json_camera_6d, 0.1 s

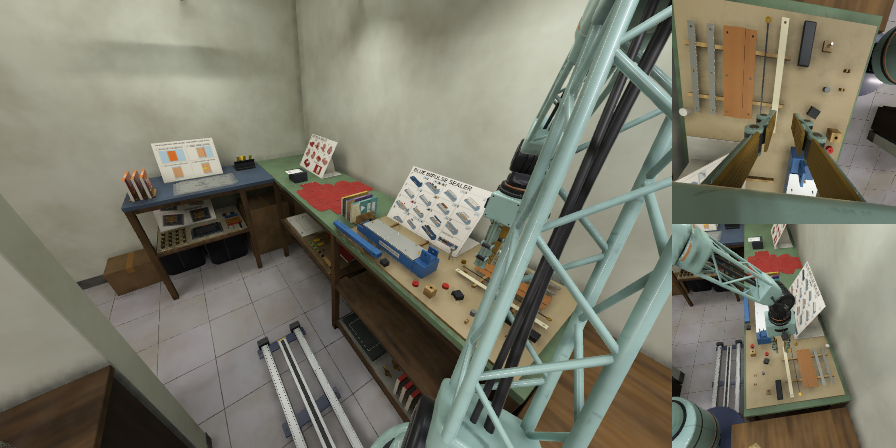R 500 116 755, -2 84 54, -85 27 -46, 33. Base. Camera 648, 0 -85 -53
{"arm": {"position": [0.500, 0.116, 0.755], "rotation": [0.532, 0.464, -0.708, -0.846, 0.273, -0.458], "gripper": 0.033}, "base": [0.000, 0.000, 0.000]}

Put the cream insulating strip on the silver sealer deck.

{"arm": {"position": [0.535, 0.155, 0.739], "rotation": [0.532, 0.448, -0.719, -0.847, 0.277, -0.454], "gripper": 0.033}, "base": [0.000, 0.000, 0.000]}
